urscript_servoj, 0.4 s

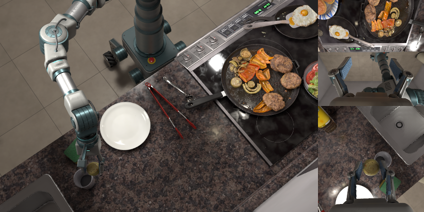R joints 128 58 -125 58 -89 66 -147, 627 -633 154, 45 -29 -85, -57 -82 -1, 47. L joints 148 26 -124 65 -46 105 -150, 514 227 341, 0 0 -100, 0 -100 0, 96. Torso joints 301. Base. Camera 936 -574 1375, -28 20 -94, 56 83 0
servoj([2.2413, 1.0192, -2.1764, 1.0168, -1.5596, 1.1596, -2.5710]) # right
rq_move(129) # right
servoj([2.5883, 0.4592, -2.1723, 1.1394, -0.7981, 1.8379, -2.6133]) # left
rq_move(0) # left
set_torso([0.301])
set_base([0.000, 0.000, 0.0000])

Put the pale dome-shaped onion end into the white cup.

servoj([2.1768, 0.9955, -2.1422, 0.8143, -1.5122, 1.1444, -2.7169]) # right
rq_move(135) # right
servoj([2.5886, 0.4602, -2.1725, 1.1391, -0.7983, 1.8386, -2.6146]) # left
set_base([0.000, 0.000, -0.0002])
